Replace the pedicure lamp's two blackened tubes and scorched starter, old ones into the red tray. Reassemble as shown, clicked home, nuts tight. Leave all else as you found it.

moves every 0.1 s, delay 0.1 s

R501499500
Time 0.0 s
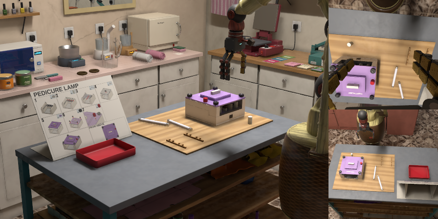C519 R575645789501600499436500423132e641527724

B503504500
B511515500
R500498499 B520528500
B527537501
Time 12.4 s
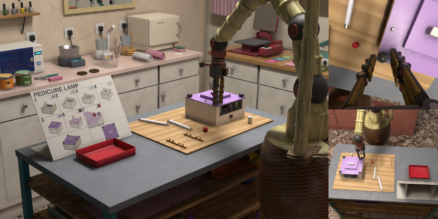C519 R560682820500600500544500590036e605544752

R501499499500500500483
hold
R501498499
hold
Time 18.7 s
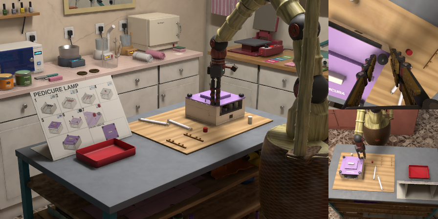C519 R560682819500600500448500415036e605544752

R501499499499562501500
R500499499500562501500
R501498499500561501500
R500498499500561500500
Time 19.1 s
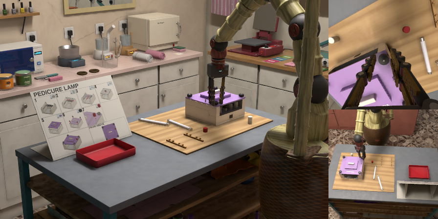C519 R560682819500600500403500475036e605545752

R501498499499562501500
R500499499499562501500
R501498499500561501500
R501498499500561500500
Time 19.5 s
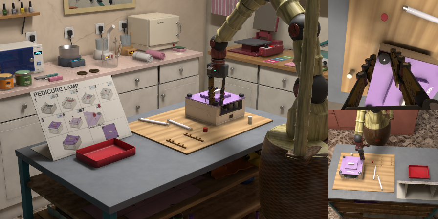C519 R560682819500600500425500566036e605545752

R501498499500562500500
R500498499500562501500
R500499499500559501500
R501498499500549500500
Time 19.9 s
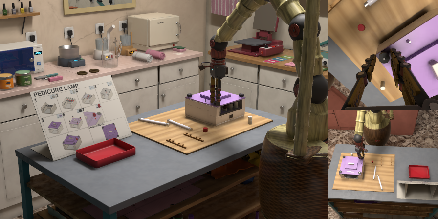C519 R560682819500600500501500600036e605545752

R501498499500537500483
R500498499500520500500
hold
R500499499500501500500
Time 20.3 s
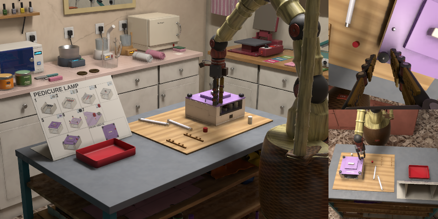C519 R560682819500600500543500590036e605545752

Re497498505
R501498499
hold
hold
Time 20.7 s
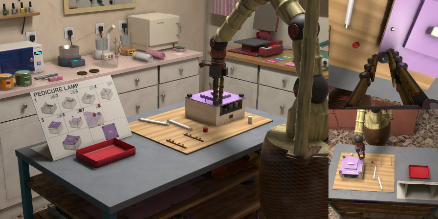C519 R560682820500600500544500590026e604544752

R501498498500498500500
R501498498500488500500
R501498498500475500500
R500498498500458500500
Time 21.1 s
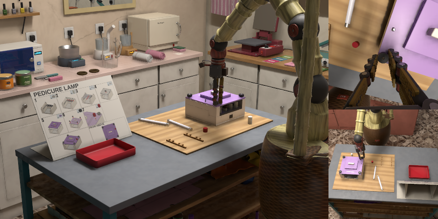C519 R560682820500600500535500594025e605544752

R500498498500446500500
R500498498500439500500
R500498497501438499500
R500498497501437499500
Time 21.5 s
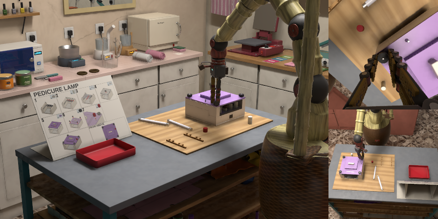C519 R560682820500600500472500596025e605544752

R501498496500437500500
R501498496499438500500
R501498496500438499500
R502498496500438499500
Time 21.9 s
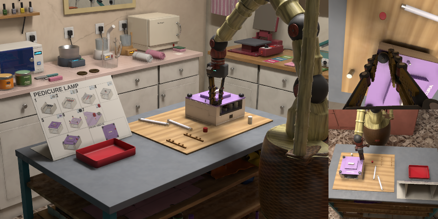C519 R560682820500600500409500541025e605544752

R502498495500437499500
R502498495499438498500
R503498495500438498500
R503498496500438498500
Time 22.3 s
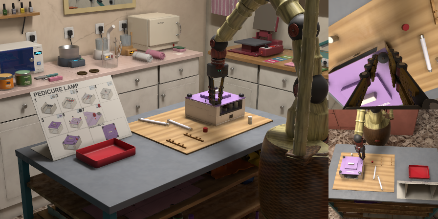C519 R559682820499600501410499457026e605544752

R503498496500437498500
R503498496500437498500
R504498496500437498500
R504498497501438498500
